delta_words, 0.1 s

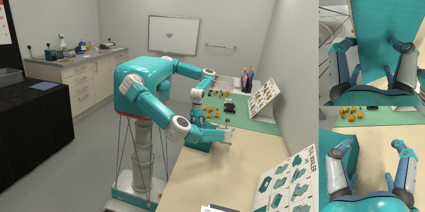R 434 647 1051, 33 47 82, 53 63 -57, 110, tips 0 -62 124, 61 0 124, 0 61 123, -64 0 123. L 268 629 1110, 9 100 -3, 92 -7 38, 89, tips 0 53 123, 49 0 123, 0 -49 124, -56 0 123. Base. Camera 1511, 2 41 91, 100 -5 0

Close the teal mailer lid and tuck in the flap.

R right 0t500500500i500500500m500500500r501500500 L left 1 down 1 tipaway 0 close 23t500490499i488500499m500513499r516500500 B500500500
